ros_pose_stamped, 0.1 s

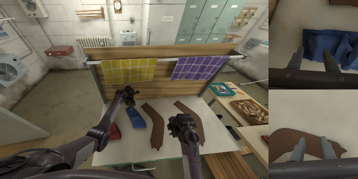R 406 -197 892, 13 3 -99, -98 -16 -14, 34. L 586 118 842, 1 0 -100, -75 -66 -1, 43. Base. Head 9 45. Camera 136 12 1524, 70 11 -71, 15 -99 0
right_pose: {position: {x: 0.4063, y: -0.1971, z: 0.8922}, orientation: {x: -0.762, y: 0.644, z: -0.040, w: 0.056}}
right_gripper: {position: 0.0343}
left_pose: {position: {x: 0.5862, y: 0.1175, z: 0.8421}, orientation: {x: -0.911, y: 0.412, z: -0.004, w: 0.001}}
left_gripper: {position: 0.0426}
base: {forward: 0.0000, left: 0.0000, turn_left: 0.000}
head: {pan: 0.149, tilt: 0.779}

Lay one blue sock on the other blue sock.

right_pose: {position: {x: 0.4062, y: -0.1971, z: 0.8922}, orientation: {x: -0.762, y: 0.644, z: -0.040, w: 0.056}}
left_pose: {position: {x: 0.5877, y: 0.1175, z: 0.8281}, orientation: {x: -0.913, y: 0.408, z: 0.005, w: -0.010}}
